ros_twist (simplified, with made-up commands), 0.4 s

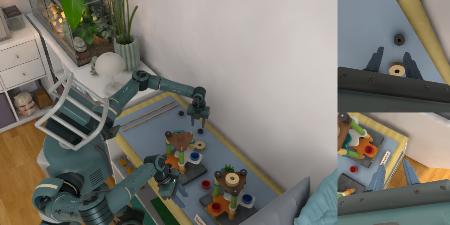R 475 -61 280, 50 -2 -87, -4 -100 0, 40. L 425 547 83, -1 -1 -100, 100 -6 -1, 45. Base. Camera 654 -850 1480, -20 71 -68, 97 24 -3

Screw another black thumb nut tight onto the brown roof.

right_twist: {linear: {x: 0.000, y: 0.000, z: 0.000}, angular: {x: 0.00, y: 0.00, z: 0.00}}
right_gripper: {position: 0.040}
left_twist: {linear: {x: 0.018, y: 0.031, z: -0.055}, angular: {x: 0.01, y: -0.01, z: 0.03}}
left_gripper: {position: 0.045}
cmd_vel: {linear: {x: 0.000, y: 0.000}, angular: {z: 0.000}}
